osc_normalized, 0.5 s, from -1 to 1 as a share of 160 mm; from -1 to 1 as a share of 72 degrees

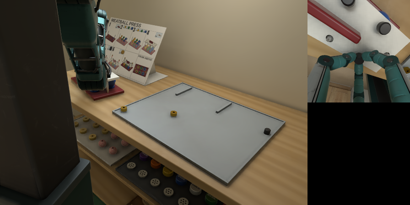R 499 243 107, 1 -1 -100, -48 -88 1, 13, tips 0 -15 151, 14 8 151, -12 7 152. Base. Camera -317 -308 468, 84 28 -47, 33 -94 3

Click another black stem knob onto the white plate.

[-0.001, 0.000, -0.042, 0.000, 0.000, 0.000, 0.75, 0.000, 0.000, 0.000, 0.000, 0.000, 0.000, 0.000, 0.000, 0.000, 0.000, 0.000, 0.000]
